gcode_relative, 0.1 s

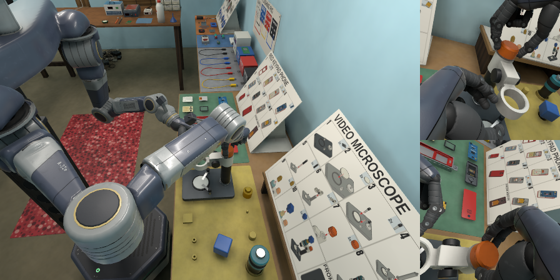R 554 -74 197, 0 -1 -100, 39 92 -1, 32, tips 14 21 124, 24 69 125, 6 68 125, -10 41 57, -22 41 52. L 439 -33 141, 9 -86 -50, -99 -11 0, 30, tips 15 -24 124, 24 -70 126, 6 -69 125, -10 -40 66, -22 -39 60. Base. Camera 461 -567 739, 5 70 -71, 100 -6 1

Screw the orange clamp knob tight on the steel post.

T1 G91 G1 X0.0 Y0.0 Z0.0 A0.2 B0.1 C-7.5 S17.0
T1 M100 (ring) -0.4 1.3 -1.2
T2 G91 G1 X0.0 Y0.0 Z0.0 A0.0 B0.0 C0.0 S30.0
